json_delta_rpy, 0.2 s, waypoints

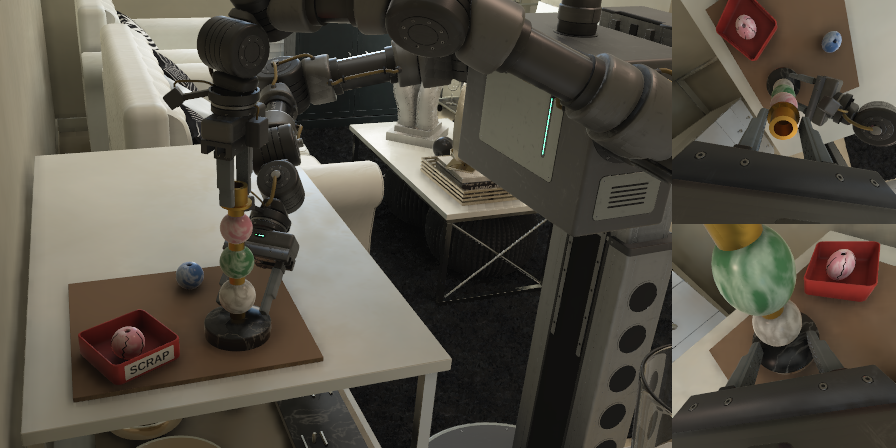R 593 -8 850, 48 60 -64, 78 -62 0, 62. L 608 10 1049, 0 0 -100, -65 -76 0, 44. Base. Camera 852 989 1483, -34 -83 -43, -93 36 4

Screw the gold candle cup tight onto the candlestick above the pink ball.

{"right": {"position": {"x": 0.2, "y": -0.2, "z": -4.1}, "rotation": {"roll": -0.4, "pitch": 0.3, "yaw": 0.1}}, "left": {"position": {"x": 0.4, "y": 0.8, "z": -0.2}, "rotation": {"roll": 0.0, "pitch": 0.0, "yaw": 31.0}}, "base": {"forward": -0.1, "left": 0.0, "turn_left": 0.0}}
